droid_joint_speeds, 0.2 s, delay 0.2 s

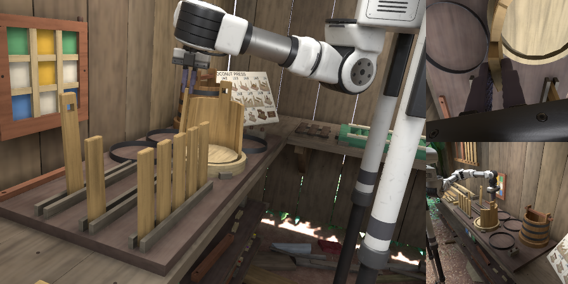R joints -38 99 82 110 82 95 8, 689 -139 264, 6 2 -100, -99 -16 -6, 12. Torso joints 688. Base. Camera 277 889 430, 28 -92 -29, -94 -32 10

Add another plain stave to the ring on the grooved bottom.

[0.01, -0.02, 0.03, 0.01, 0.03, -0.02, -0.01, 1.00, 0.000, 0.000, 0.000, 0.00]
